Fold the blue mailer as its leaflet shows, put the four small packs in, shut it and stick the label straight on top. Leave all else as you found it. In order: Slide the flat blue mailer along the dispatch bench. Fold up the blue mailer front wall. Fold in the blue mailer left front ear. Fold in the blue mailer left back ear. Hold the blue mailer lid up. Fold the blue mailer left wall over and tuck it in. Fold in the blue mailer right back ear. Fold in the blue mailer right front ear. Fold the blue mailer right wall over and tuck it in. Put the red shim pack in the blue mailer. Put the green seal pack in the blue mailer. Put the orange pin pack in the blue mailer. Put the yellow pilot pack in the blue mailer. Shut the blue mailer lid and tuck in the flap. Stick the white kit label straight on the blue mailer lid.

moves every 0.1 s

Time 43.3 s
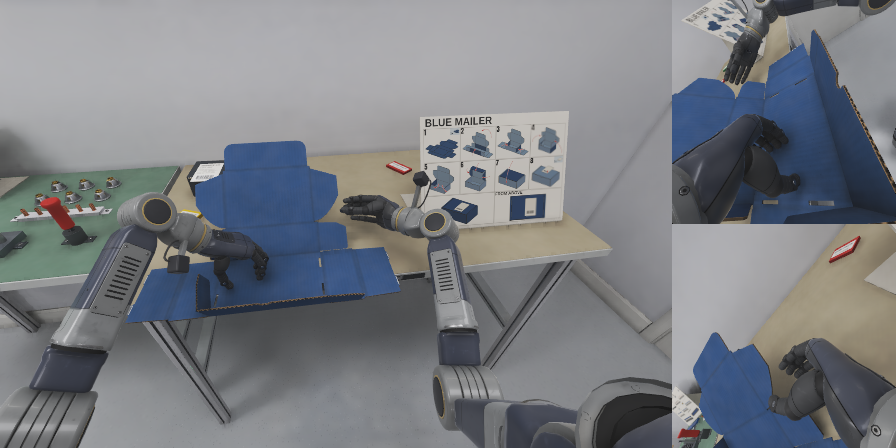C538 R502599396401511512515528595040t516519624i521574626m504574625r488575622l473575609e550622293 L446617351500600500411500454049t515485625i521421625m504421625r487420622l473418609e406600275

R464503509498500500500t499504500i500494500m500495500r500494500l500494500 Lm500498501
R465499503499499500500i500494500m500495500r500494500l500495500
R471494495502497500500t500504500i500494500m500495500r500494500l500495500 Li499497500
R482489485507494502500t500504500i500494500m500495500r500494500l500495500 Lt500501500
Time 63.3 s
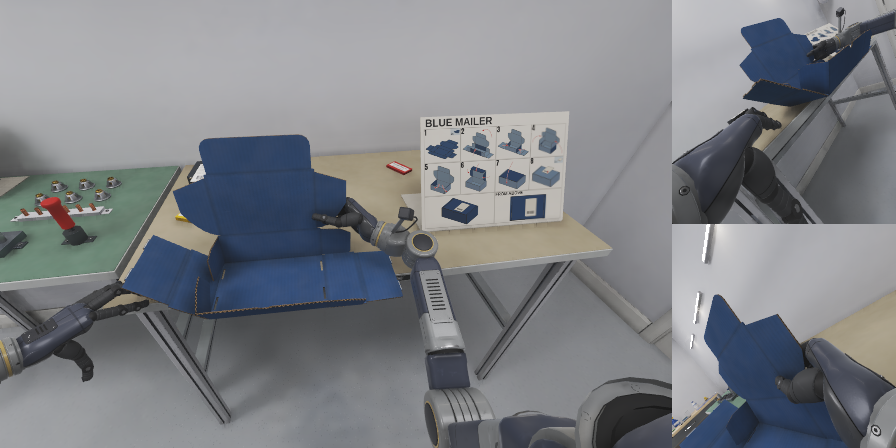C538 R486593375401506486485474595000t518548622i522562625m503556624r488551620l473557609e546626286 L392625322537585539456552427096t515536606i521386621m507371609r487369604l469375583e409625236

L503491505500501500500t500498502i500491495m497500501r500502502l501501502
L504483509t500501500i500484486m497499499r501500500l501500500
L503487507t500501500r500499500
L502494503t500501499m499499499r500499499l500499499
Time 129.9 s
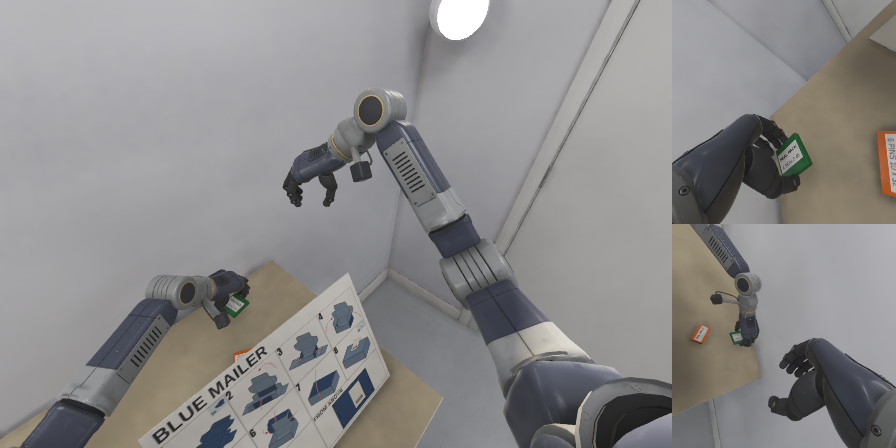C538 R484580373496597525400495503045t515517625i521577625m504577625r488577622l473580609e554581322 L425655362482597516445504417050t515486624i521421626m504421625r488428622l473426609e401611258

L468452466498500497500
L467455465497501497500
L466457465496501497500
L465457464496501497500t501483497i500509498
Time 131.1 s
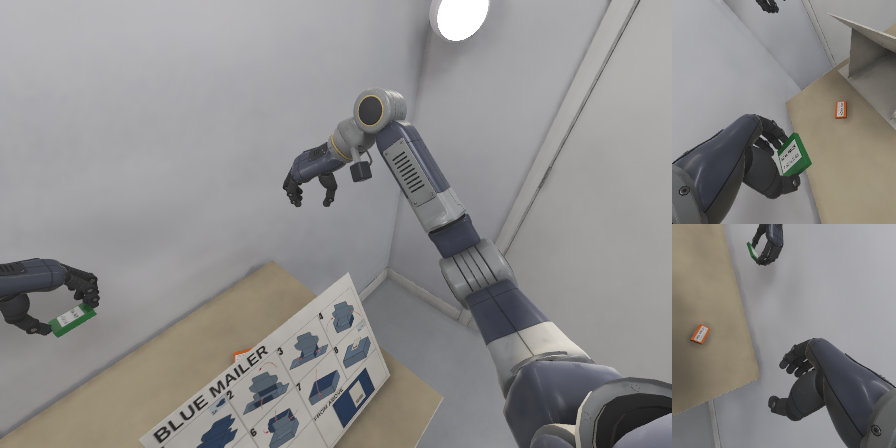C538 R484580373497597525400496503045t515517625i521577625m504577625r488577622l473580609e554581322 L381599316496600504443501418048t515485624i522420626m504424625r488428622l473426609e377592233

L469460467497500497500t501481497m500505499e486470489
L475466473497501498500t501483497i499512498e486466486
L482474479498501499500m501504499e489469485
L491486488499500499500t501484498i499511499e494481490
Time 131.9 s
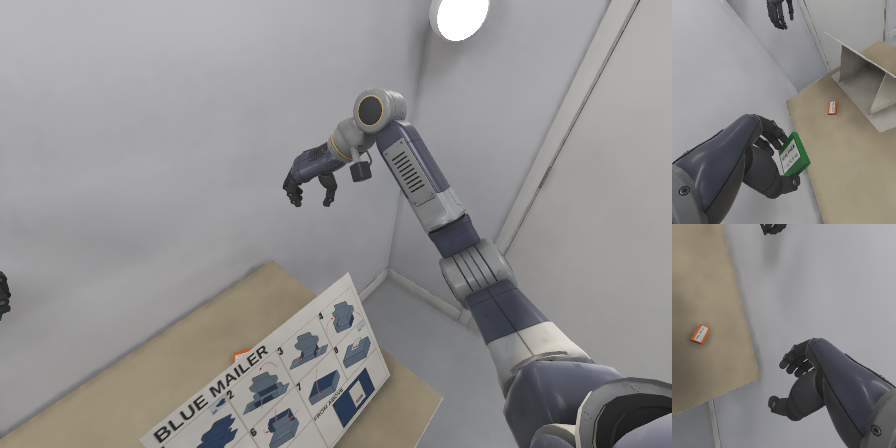C538 R484580373497597525400496503045t515517625i521577625m504577625r488577622l473580609e554581322 L368584303500600500442500419049t515485624i521420626m504423625r488428622l473426609e371578226

hold
L502498498
L503498498
hold
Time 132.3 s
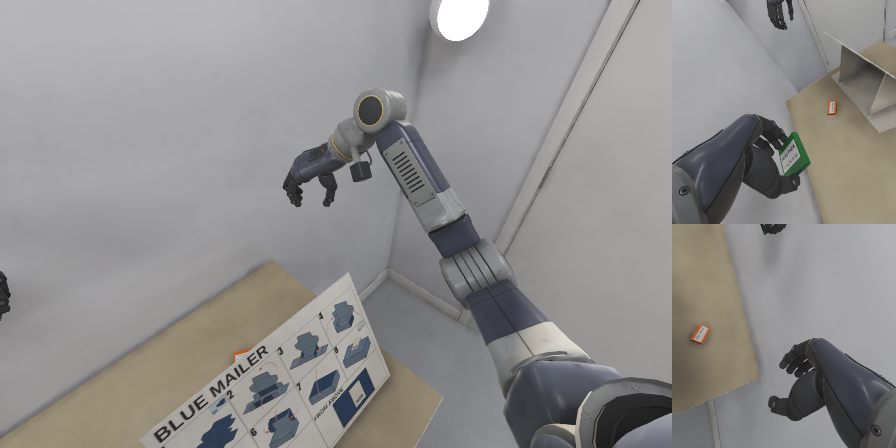C538 R484580373497597525400496503045t515517625i521577625m504577625r488577622l473580609e554581322 L369583303500600500442500418049t515485624i521420626m504423625r488428622l473426609e371578226

hold
hold
B499500503
B495498510
B489496522
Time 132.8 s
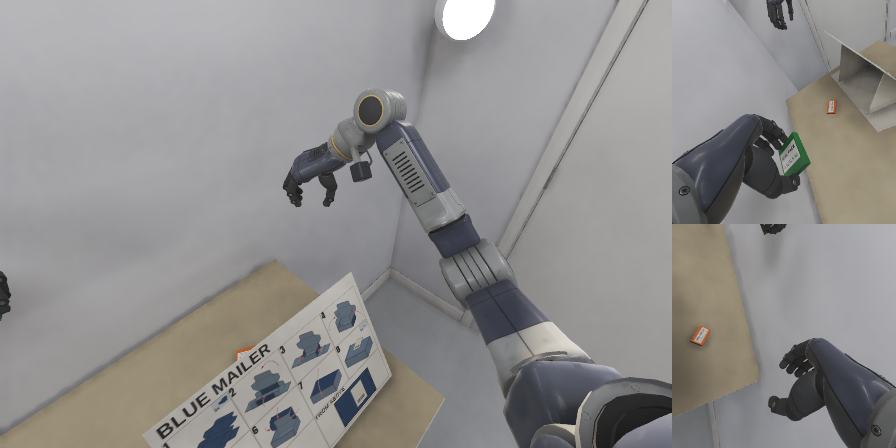C539 R485581373497597525400496503045t515517625i521577625m504577625r488577622l473579609e555581321 L369584303500600500442500419049t515485624i521420626m504423625r488428622l473426609e371578226

B483495533
B478493544
B474491553
B471490561
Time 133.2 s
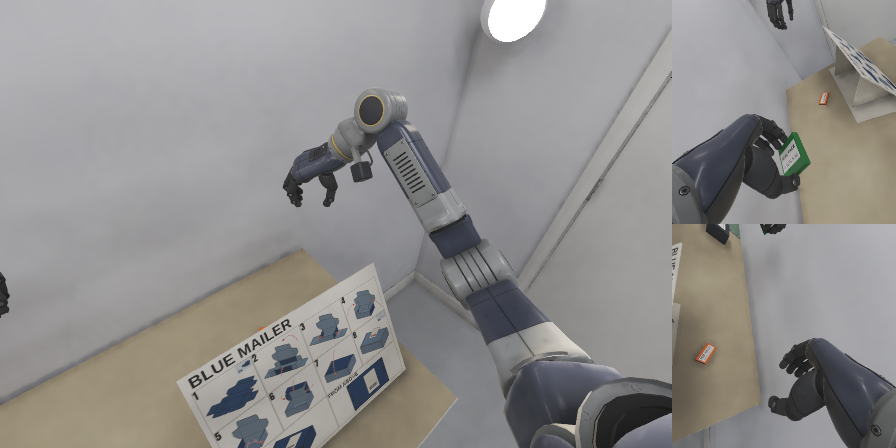C538 R485580373497597525400496503045t515517625i521577625m504577625r488577622l473579609e556581322 L369583302500600500442500419049t515485624i521420626m504423625r488428622l473426609e371578230

B468489567
B465488572
B463487575
B463486577
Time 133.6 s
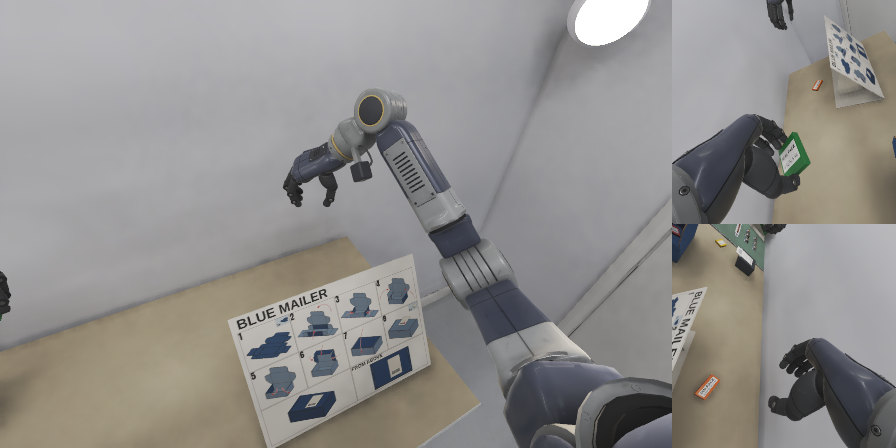C538 R485580373497597525400496503045t515517625i521577625m504577625r488577622l473580609e557581322 L369583303500600500442500418049t515485624i521420626m504423625r488428622l473426609e371578231

B463486576
B464487574
B466488570
B469489564
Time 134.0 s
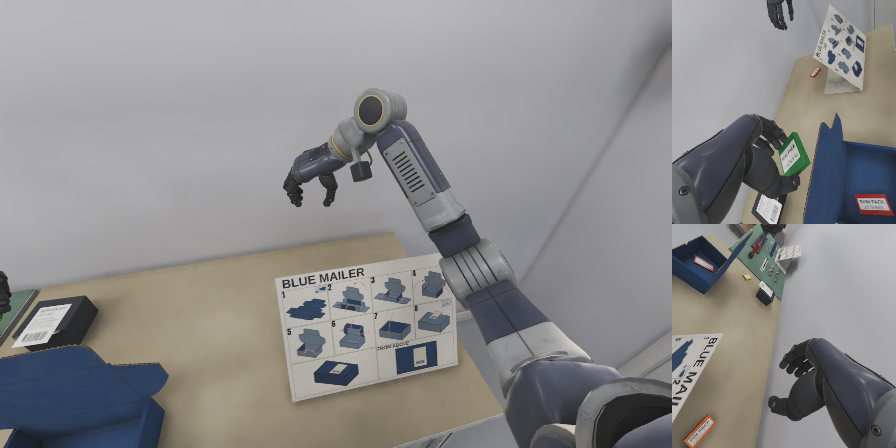C538 R485580373497597525400496503045t515517625i521577625m504577625r488577622l473580609e556581323 L369583303500600500442500418049t515485624i521420626m504423625r488428622l473426609e371578231

B473491557
B477492548
B481494538
B486496528
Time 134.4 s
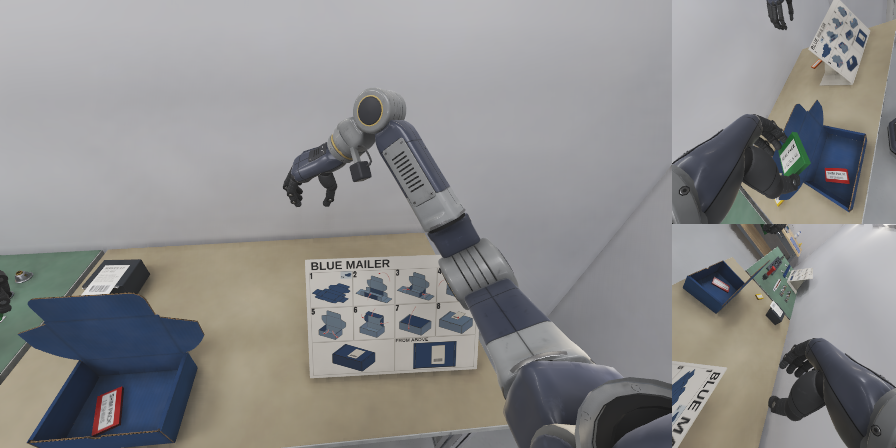C538 R484580374497597525400496503045t515517625i521577625m504577625r488577622l473580609e554581323 L369583303500600500442500418049t515485624i521420626m504423625r488428622l473426609e371578227

B492498517
hold
hold
hold
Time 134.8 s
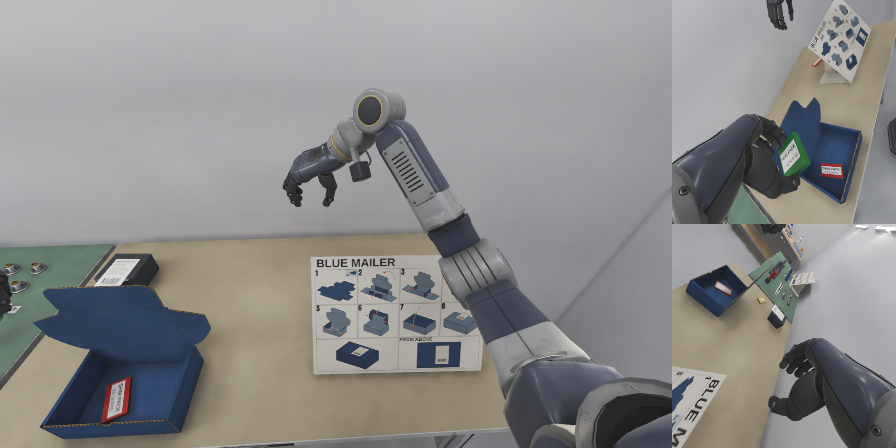C538 R484581374497597525400496503045t515517625i521577625m504577625r488577622l473580609e554581322 L369583303500600500442500419049t515485624i521420626m504423625r488428622l473426609e371578226

hold
hold
L509516499501499502500
L516536503502498503500
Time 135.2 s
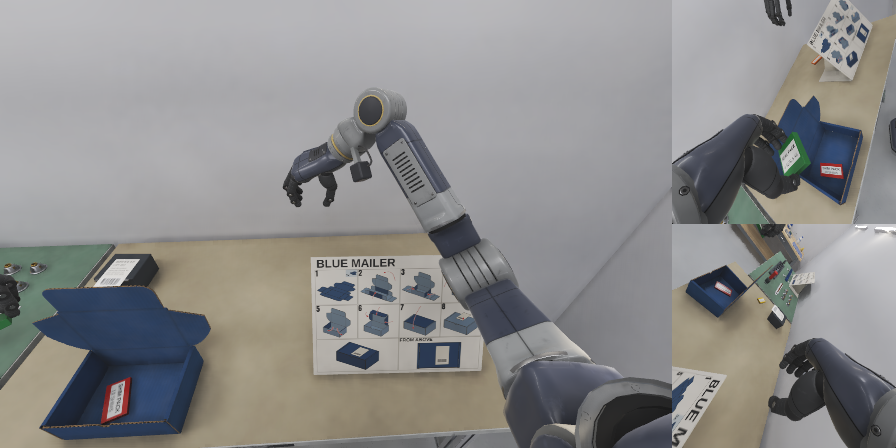C538 R484580373497597525400496503045t515517625i521577625m504577625r488577622l473580609e554581322 L370586303499600501443500418049t515485624i521420626m504423625r488428622l473426609e372580225

L520548506503497504500
L522553506504496505500e518540486
L524556506504497505500e522540484
L524555505504497505500e525540487
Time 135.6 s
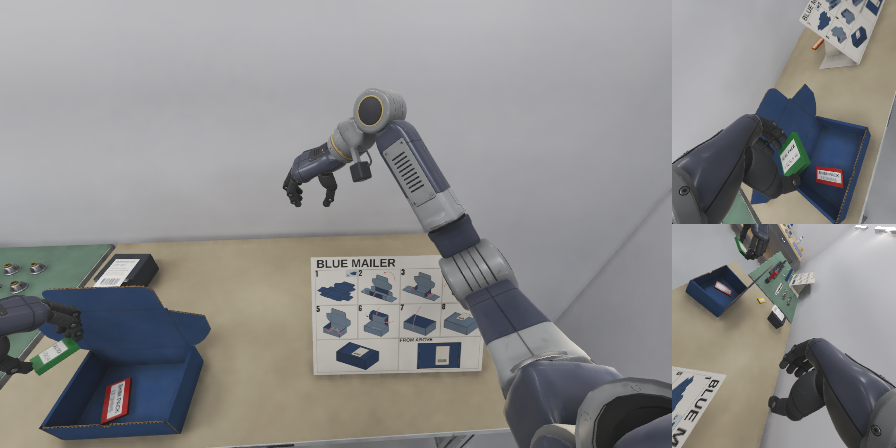C538 R484580373497597525400496503045t515517625i521577625m504577625r488577622l473580609e554581322 L380613307491599506447500415049t515485624i521420626m504423625r488428622l473426609e380598219

L524555505504496505500e529539488
L523555506504496505500
L523555506504497505500
L522553505504497505500
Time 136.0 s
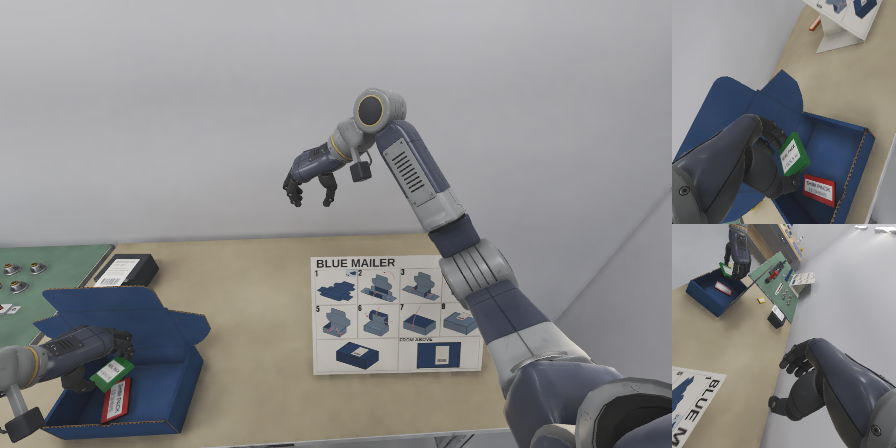C538 R484580373497597525400496503045t515517625i521577625m504577625r488577622l473580609e554581322 L388635310484598510451501413049t515485624i521420626m504423625r488428622l473426609e394615214

L519545504503498504500e534525493
L515535503502498503500e526517495
L509520501e515509497
L504506500501500501500
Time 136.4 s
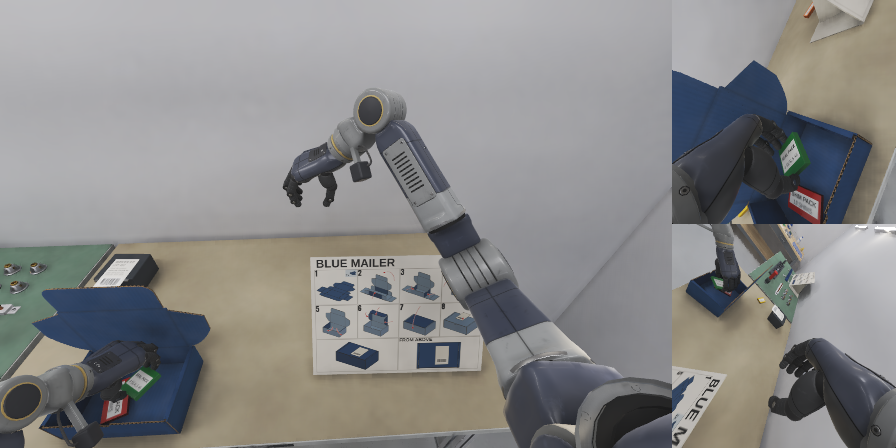C538 R484580373496597525400496503045t515517625i521577625m504577625r488577622l473580609e554581322 L394650312479597513454502411049t515485624i521420626m504423625r488428622l473426609e406623212

hold
hold
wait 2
L500499499
hold
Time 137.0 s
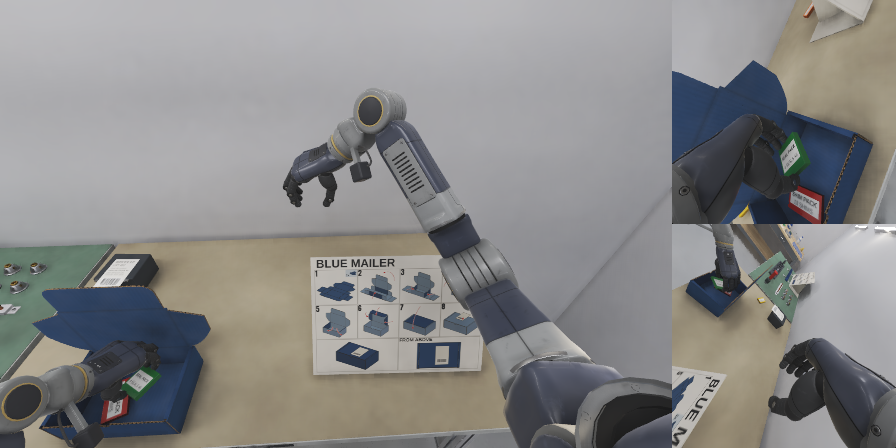C538 R484580373496597525400496503045t515517625i521577625m504577625r488577622l473580609e554581322 L394650312479597513454502411049t515485624i521420626m504423625r488428622l473426609e407623211

L500499499
hold
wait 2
L501517499
L501535499500499500500
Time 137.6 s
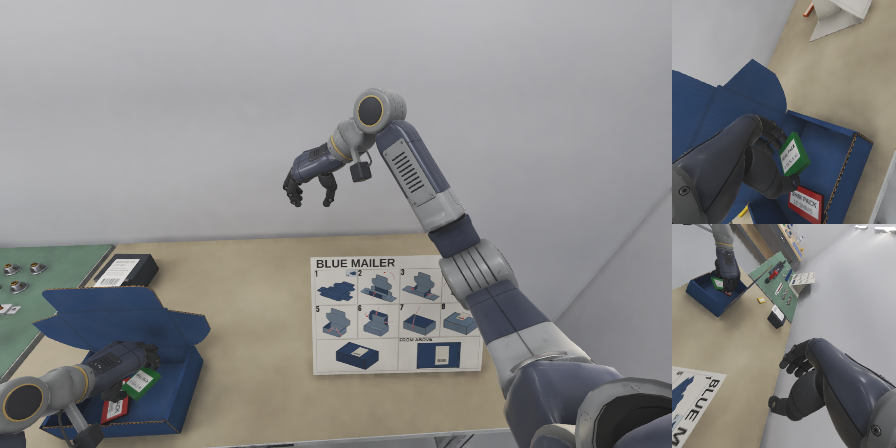C538 R484580373497597525400496503045t515517625i521577625m504577625r488577622l473580609e554581322 L394653312479597513454502411049t515485624i521420626m504423625r488428622l473426609e408624211

L501539499
L501535500
L500527499
L500519499e502501500
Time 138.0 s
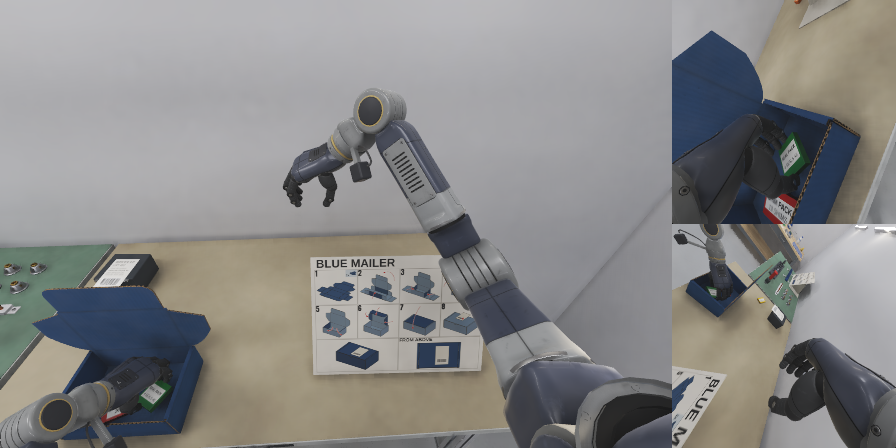C538 R484580373496597525400496503045t515517625i521577625m504577625r488577622l473580609e554581322 L394669312479597513454502411049t515485624i521420626m504423625r488428622l473426609e415627211

L501514499
L501512498
L501506499
hold
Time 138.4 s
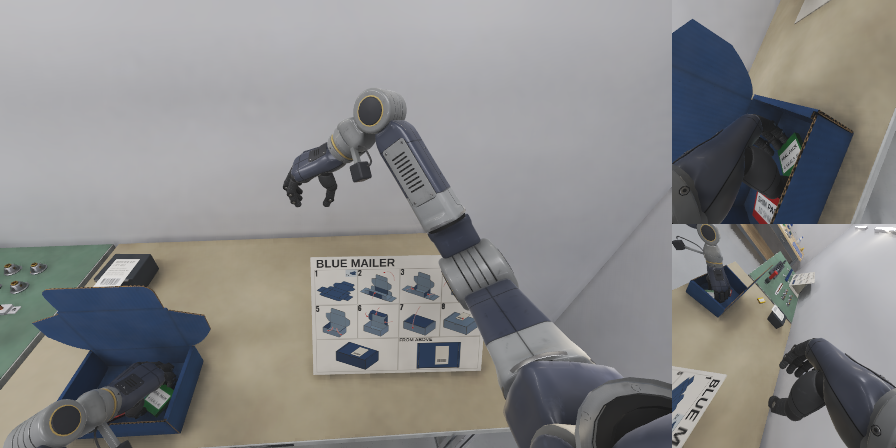C538 R484580373496597525400496503045t515517625i521577625m504577625r488577622l473580609e554581322 L394673312479597514454503411049t515486624i521420626m504423624r488428622l473426609e416628211

L499502499t500482497i499512498
Lt500481497
L500500499500500500500
Li499512498m501504501
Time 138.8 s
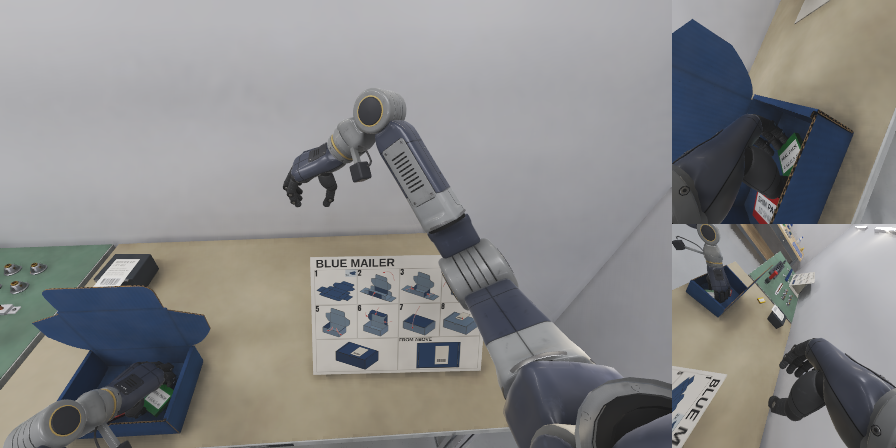C538 R484580373496597525400496503045t515517625i521577625m504577625r488577622l473580609e553581322 L394673312479597514454503411049t515486624i521421626m504423624r488428622l473426609e416628211

hold
hold
Lt501484498i499511498
Lt500493500i500504500m500502500
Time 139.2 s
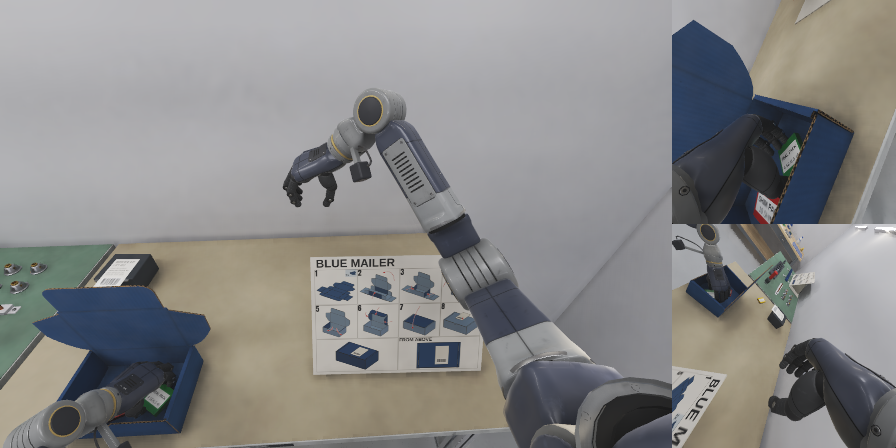C538 R484580373496597525400496503045t515517625i521577625m504577625r488577622l473580609e553581323 L394673312479597514454503411049t515486624i521421626m504423625r488428622l473426609e416628211

Lt500501500i500499500m500499500
Lt500502500i500498500m500498500r500498500l500498500
Lt500503500i500497500m500496500r500496500l500496500
Lt500503500i500496500m500495500r500495500l500495500
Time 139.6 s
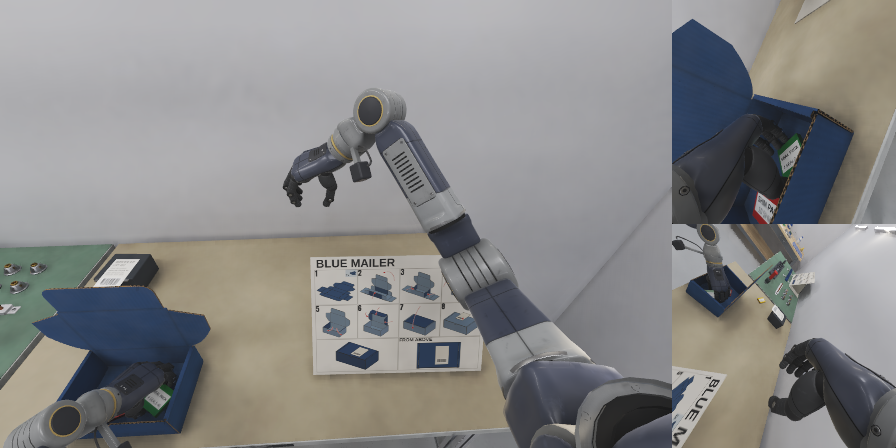C538 R484580373496597525400496503045t515517625i521577625m504577625r488577622l473580609e554581322 L394674312479597514454503411053t515488624i521418626m504422625r488426622l473424609e416628211

Lt500509500i500490500m500487500r500483500l500485499
Li500492500r500486500l500486499
Li500495500r500488500
hold
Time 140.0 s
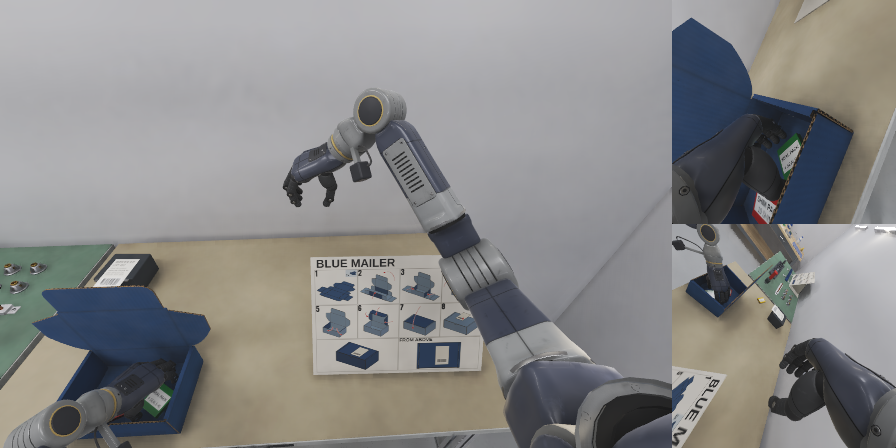C538 R484580373497597525400496503045t515517625i521577625m504577625r488577622l473580609e554581322 L394674312479597514454503411072t515497625i521409626m504410625r487411622l472409608e416628211

L501498499l500499500
L500494499m500500501
L500488499t500499500
L500478499
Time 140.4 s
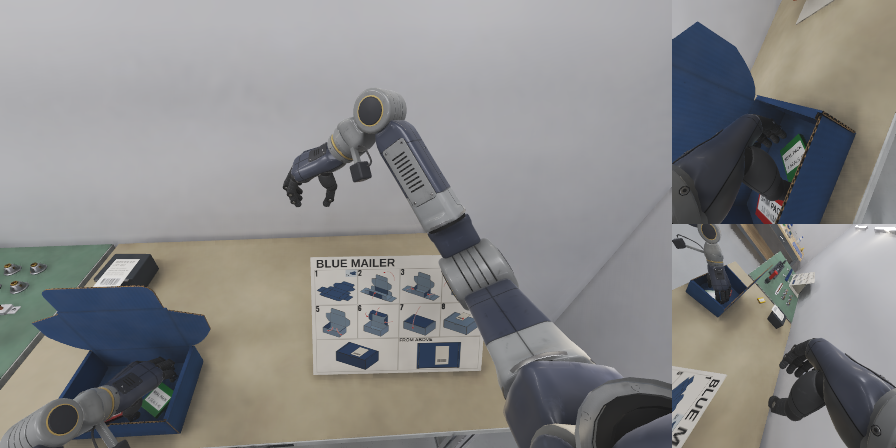C538 R484580373496597525400496503045t515517625i521577625m504577625r488577622l473580609e554581322 L394671312479597514454503411073t515497624i521409626m504409625r487409622l473409609e416628211

L499467500
L500456499499500500500
L502447498
L509444491499501499500e476487501
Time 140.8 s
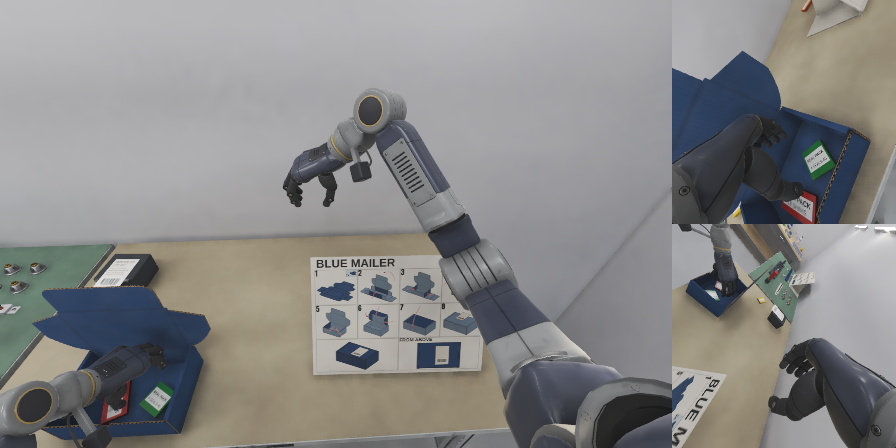C538 R484580373497597525400496503045t515517625i521577625m504577625r488577622l473580609e554581322 L394653312479597513454502411072t515497624i521409626m504409626r487409622l473409609e408624212

L516445483499502498500e479487498
L522448477498502496500e482488498
L526451474496503495500e481487501
L526451479496504494500e474481508
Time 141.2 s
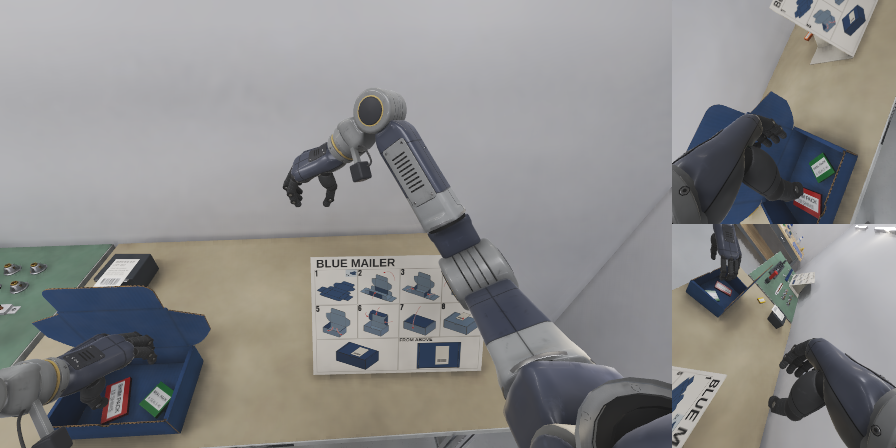C538 R484580373496597525400496503045t515517625i521577625m504577625r488577622l473580609e554581322 L403630303484598511451501413072t515497624i521409626m504409626r487409622l473409609e400619211

L524449488496504494500
L518450505495503494500
L512452524496503495500
L508455538497503496500
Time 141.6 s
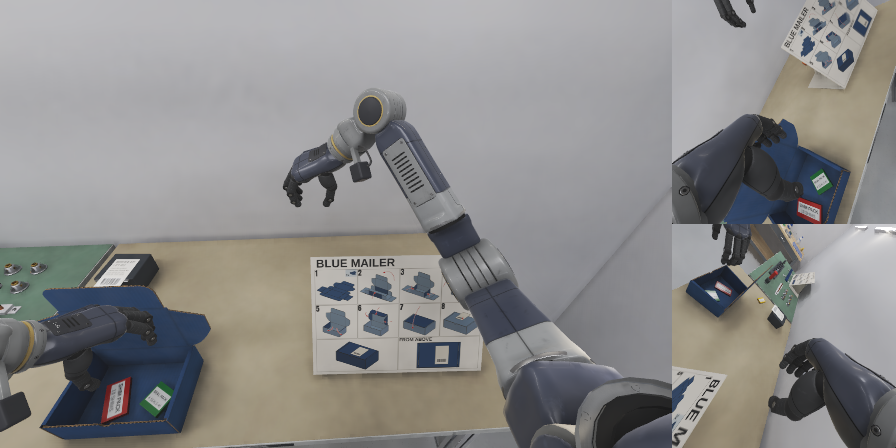C538 R484580373497597525400496503045t515517625i521577625m504577625r488577622l473580609e554581323 L411608305492600505447500415072t515497624i521409626m504409626r487409622l473409609e384605224

L504459545497503496500e477456554
L502462547498502496500e486457551
L501464546499502497500e494461547
L501468540499502497500
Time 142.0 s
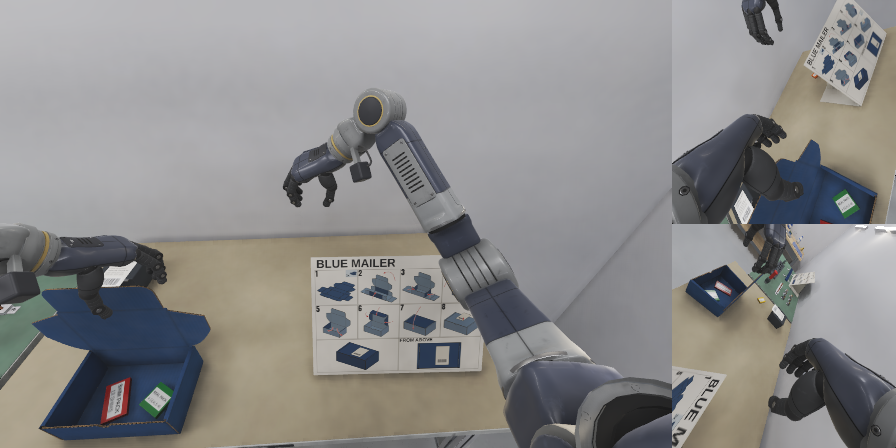C538 R484580373497597525400496503045t515517625i521577625m504577625r488577622l473580609e554581322 L412591325497600501444500417072t515497624i521409626m504409626r487409622l473409609e377586246

L502472533499501497500
L502483520
L501493506
hold
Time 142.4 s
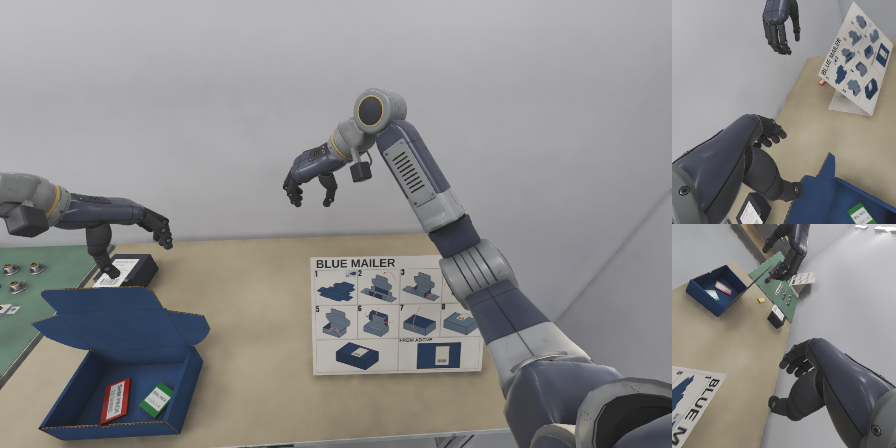C538 R484580373496597525400496503045t515517625i521577625m504577625r488577622l473580609e554581322 L412583334500600500443500418072t515497624i521409626m504409626r487409622l473409609e379578256

hold
hold
hold
L501501499
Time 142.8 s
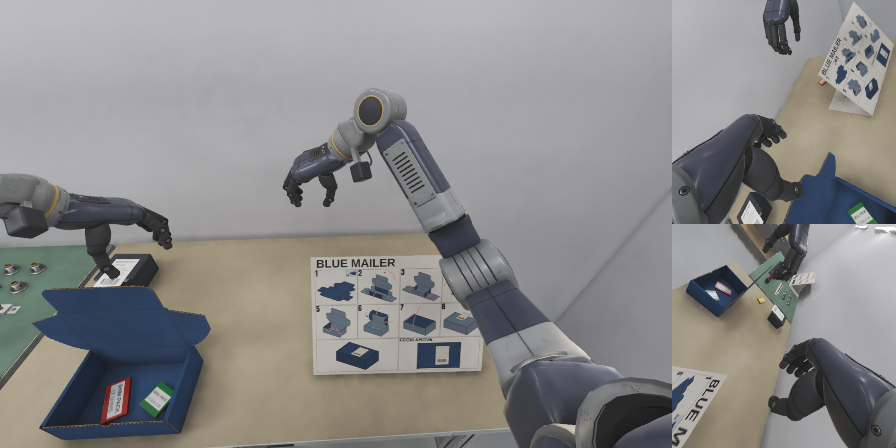C538 R484580373497597525400496503045t515517625i521577625m504577625r488577622l473580609e554581322 L412583334500600500443500418072t515497624i521409626m504409626r487409622l473409609e379579256

L501501499
hold
L500500499
hold
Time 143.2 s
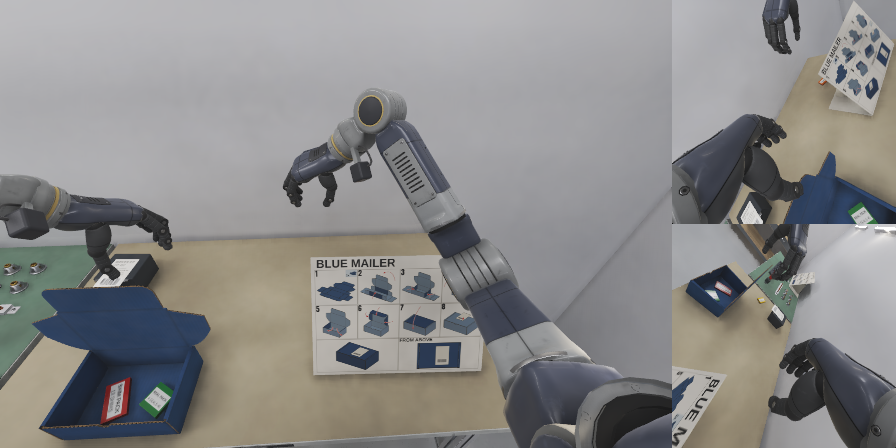C538 R484580373497597525400496503045t515517625i521577625m504577625r488577622l473580609e554581322 L412584335500600500443500418072t515497624i521409626m504409626r487409622l473409609e379579256

hold
B501500499
B503501493
B507501483
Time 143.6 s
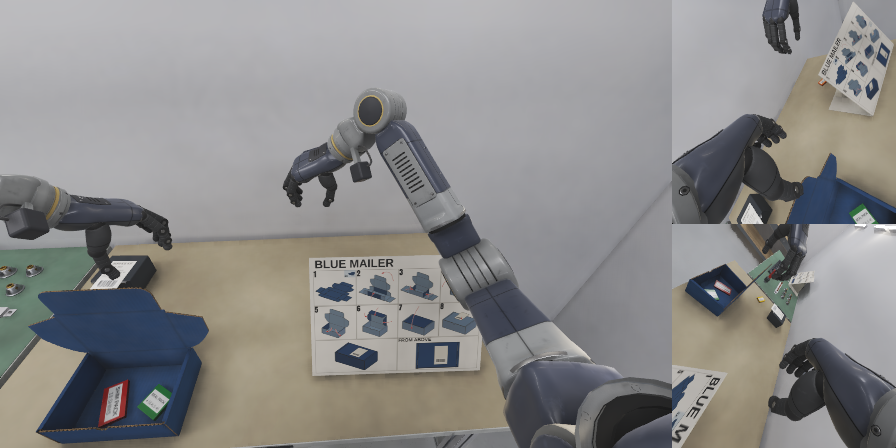C538 R484580373497597525400496503045t515517625i521577625m504577625r488577622l473580609e554581322 L412584335500600500443500418072t515497624i521409626m504409626r487409622l473409609e379579256

B512502473
L502500501 B517503464
B521504456
B524504448
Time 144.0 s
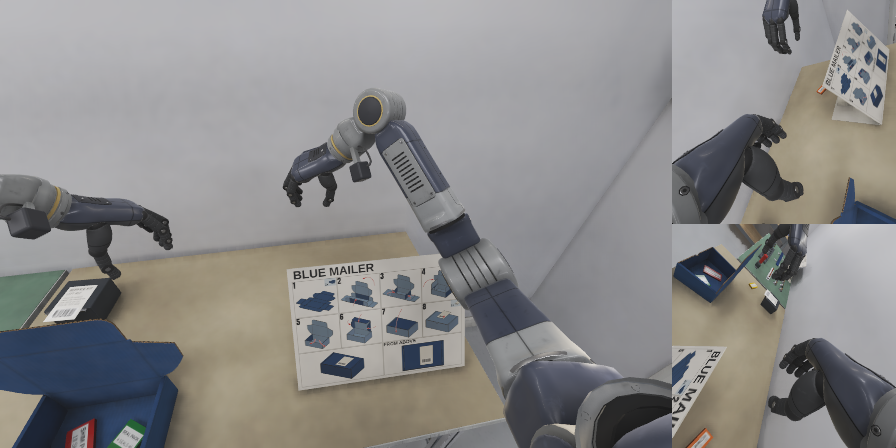C538 R484580374497597525400496503045t515517625i521577625m504577625r488577622l473580609e552581322 L412584335500600500443500418072t515497624i521409626m504409626r487409622l473409609e379579253

B527504440
B530504434
B533504429
B535505425
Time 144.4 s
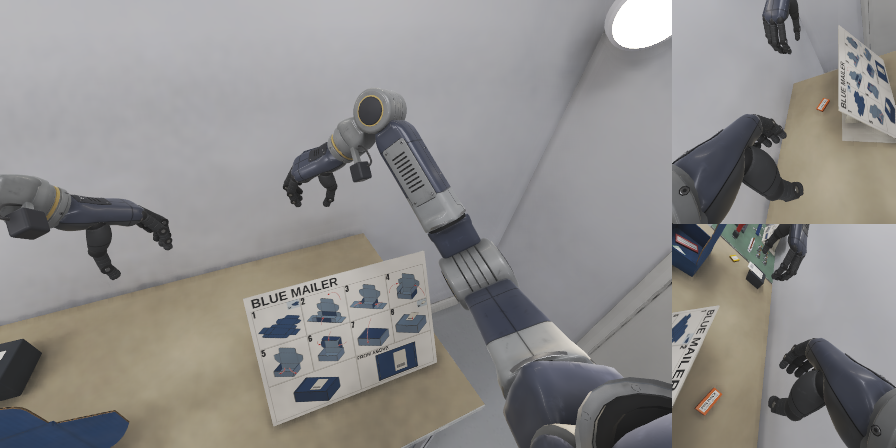C538 R484580373497597525400496503045t515517625i521577625m504577625r488577622l473580609e552581322 L412584335500600500443500418072t515497624i521409626m504409626r487409622l473409609e379579251

B536505423
B536505421
B536504421
B536505422
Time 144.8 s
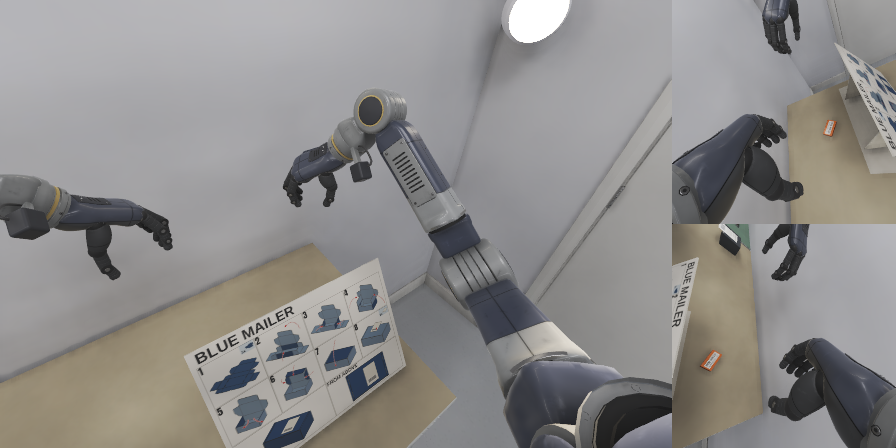C538 R485580373497597525400496503045t515517625i521577625m504577625r488577622l473580609e552581322 L412584334500600500443500418072t515497624i521409626m504409626r487409622l473409609e379579250

B535505424
B533504427
B531504433
B529504439
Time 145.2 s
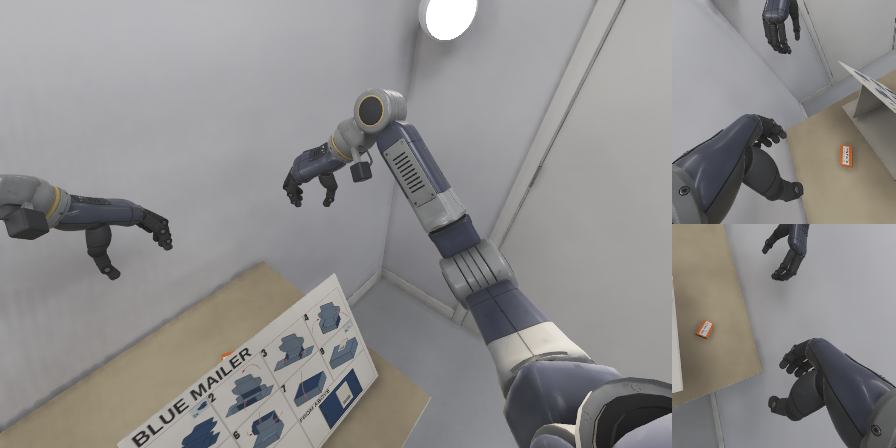C538 R485580373496597525400496503045t515517625i521577625m504577625r488577622l473579609e552581321 L412584334500600500443500418072t515497624i521409626m504409626r487409622l473409609e379579251

B526504445
R501499498 B522503452
B517503460
B513503470
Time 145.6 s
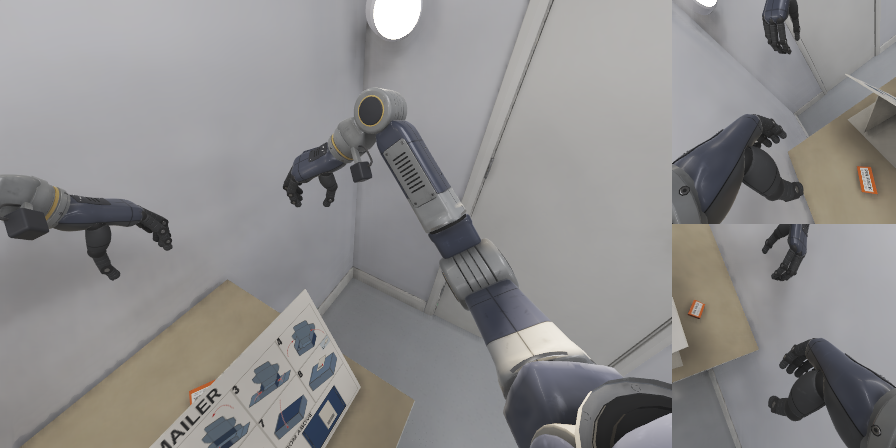C539 R485581373496597525400496503045t515517625i521577625m504577625r488577622l473580609e554581321 L412584334500600500443500418072t515497624i521409626m504409626r487409622l473409609e379579255

B509502480
B505501489
hold
hold
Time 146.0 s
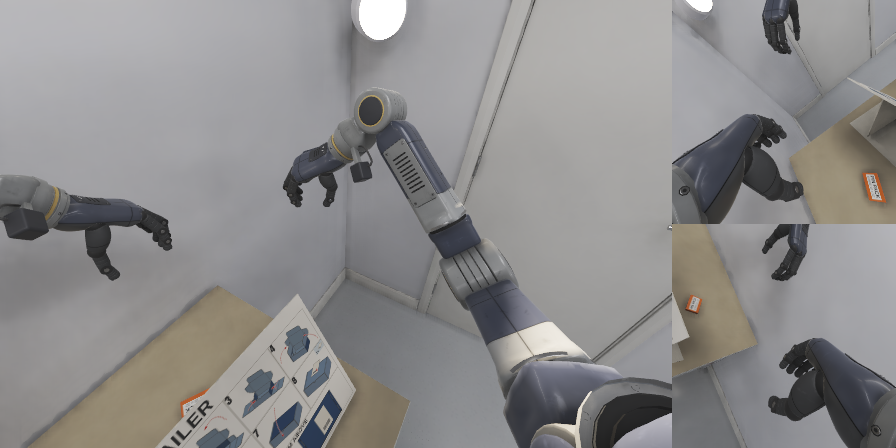C538 R484580373496597525400495503045t515517625i521577625m504577625r488577622l473580609e554581322 L412584334500600500443500418072t515497624i521409626m504409626r487409622l473409609e379579255

hold
hold
hold
L502518494500513500500t500505500i500495500m500495500r500495500l500494498
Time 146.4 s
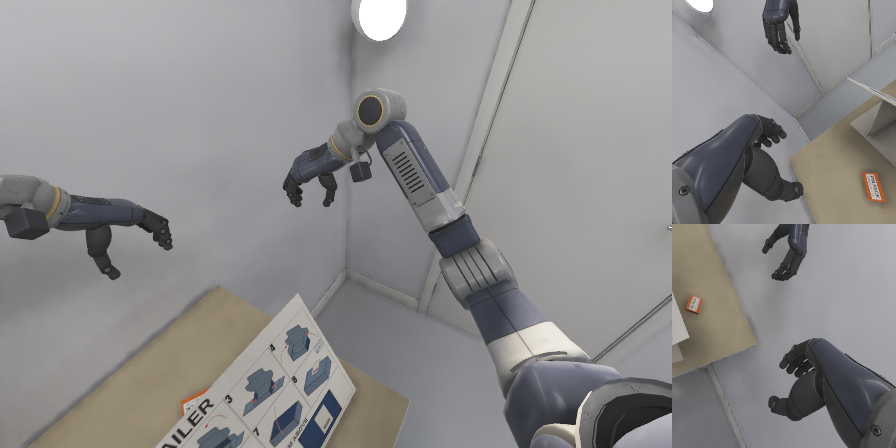C538 R484580373497597525400496503045t515517625i521577625m504577625r488577622l473580609e554581322 L412584334500600501441500420072t515497624i521409626m504409626r487409622l473409609e379579256

L504536488500526500500t500509500i500491500m500491500r500490500l500492497
L504543485500532500500l500492497
L504544485500534500500
L505546485500534501500e507515500
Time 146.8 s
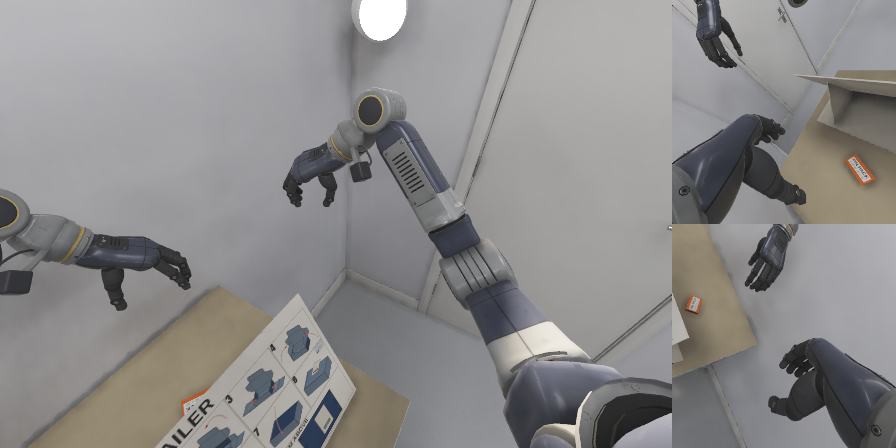C538 R484580373497597525400496503045t515517625i521577625m504577625r488577622l473580609e554581322 L414604328500600500410500457090t515506624i521400626m504401626r487400622l472401605e382589254

L506546485500534501500
L505546485500535500500
L505547484500535500500e508509506
L505548484500534500500e503500506
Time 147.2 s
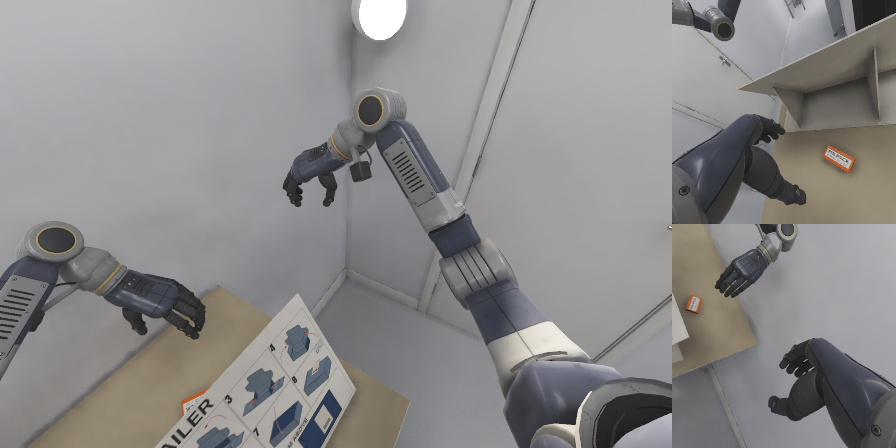C538 R484580373496597525400496503045t515517625i521577625m504577625r488577622l473580609e554581322 L416625322500600500400500509090t515506624i521400626m504401626r487400622l472400605e385594255

L505548485500534500500e504499508
L505547485501534501500e506498512
L505546485501535501500e506497513
L504545485500535500500e509499515
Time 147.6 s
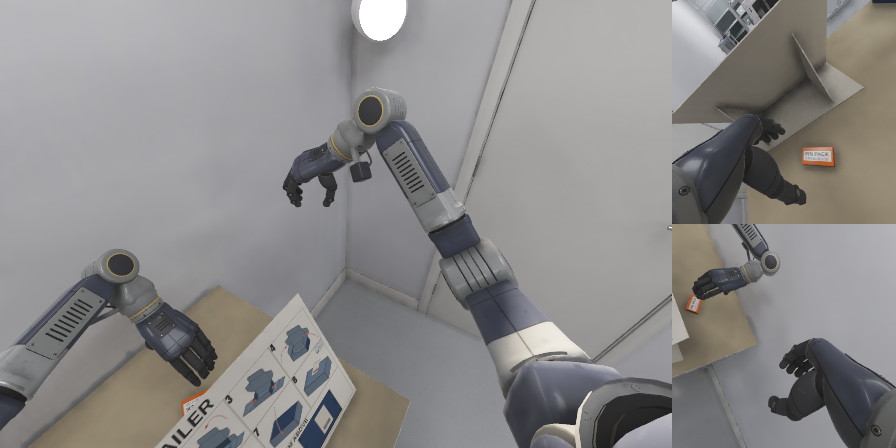C538 R484580373497597525400496503045t515517625i521577625m504577625r488577622l473580609e554581322 L417644316499600501415499552090t515506624i521400626m504401626r487400622l472400605e387594258

L504544485500534500500e513505515
L505541486500531500500e514506513
L504536488500527500500
L502521493500516500500
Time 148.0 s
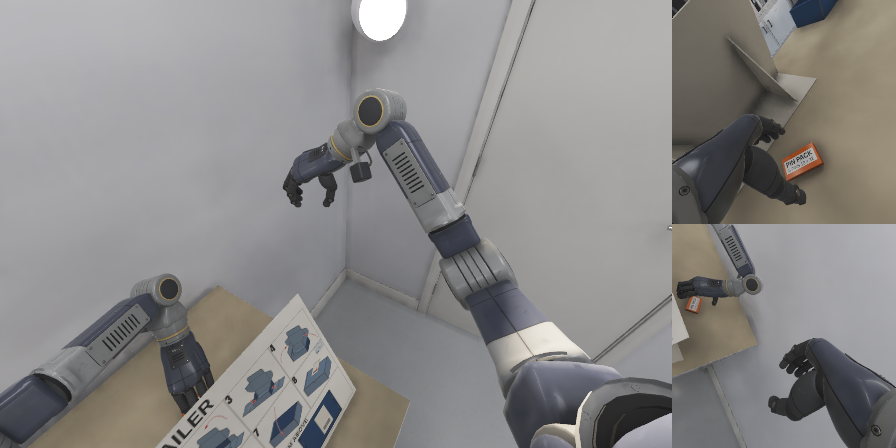C538 R484581373496597525400496503045t515517625i521577625m504577625r488577622l473580609e554581322 L419664310500600500451500587090t515506624i521400626m504401626r487400622l472400605e392597263

L501506497
hold
L501499499501500500500
hold
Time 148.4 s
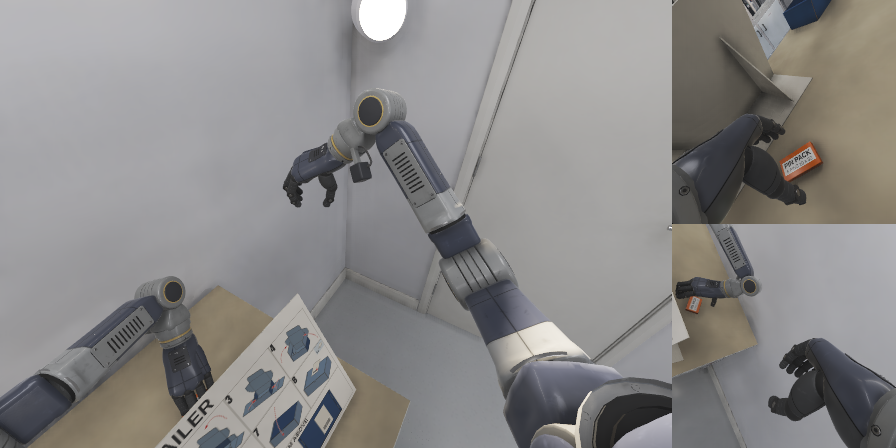C538 R484581373496597525400496503045t515517625i521577625m504577625r488577622l473580609e554581322 L419665310500600501452499588090t515506624i521400626m504401626r487400622l472400605e393597264

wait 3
L500498499
hold
hold
L501499498
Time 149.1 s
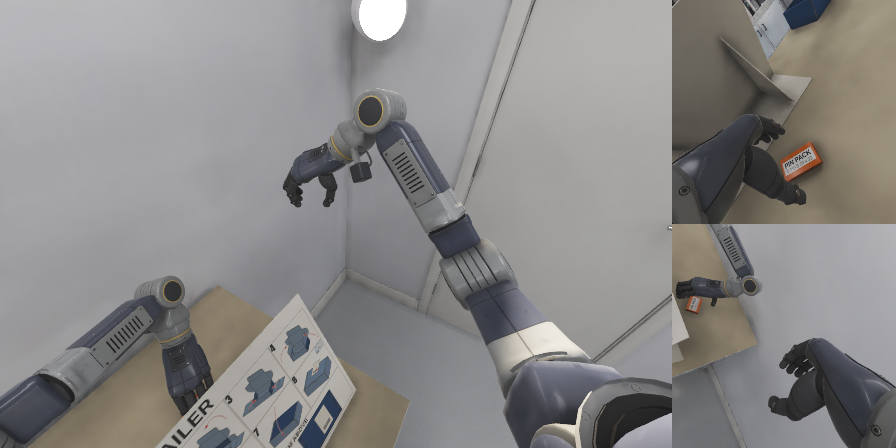C538 R484581373496597525400496503045t515517625i521577625m504577625r488577622l473580609e554581322 L419664310500600501452499588090t515506624i521400626m504401626r487400622l472400605e392597264

hold
hold
L501507499t500492500i500507500m500508500r500507500
L502515499t500488500i500511500m500511500r500511500l500503502
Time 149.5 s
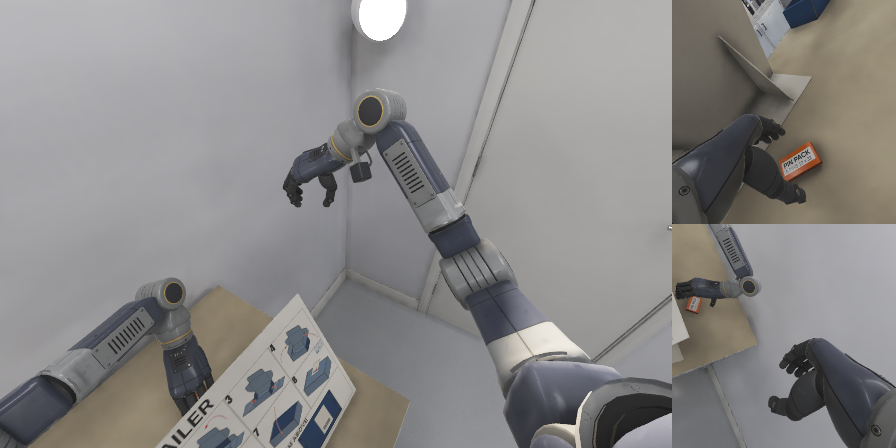C538 R484581373496597525400496503045t515517625i521577625m504577625r488577622l473580609e554581322 L419666310500600501452499588082t515502625i521405626m504404626r487403622l472400605e393598264

L502518498t500489500m500511500r500511500
L501517499t500490500i500509500m500512500r500511500l500504502
L501516499t500489500i500510500m500512500r500511500l500510503
L501514499t500489500i500510500m500512500r500511500l500511503
